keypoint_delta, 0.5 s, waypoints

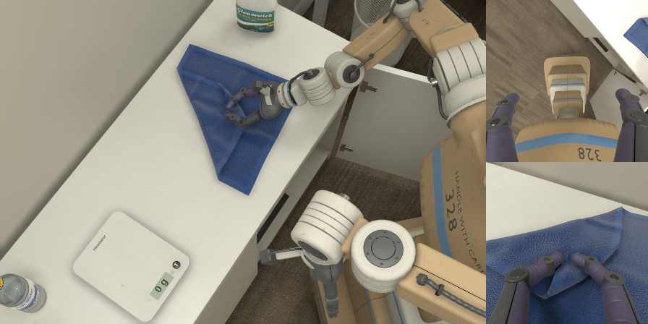R -66 1243 625, -85 53 2, 3 1 100, 9, tips 0 -13 146, 0 13 147. L 96 885 176, 7 100 1, -20 0 98, 126, tips 0 75 146, 0 -74 147. Camera 1996, -3 93 37, 100 3 0

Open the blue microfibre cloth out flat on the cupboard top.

R500500500500500509500500490t500521493i500473489
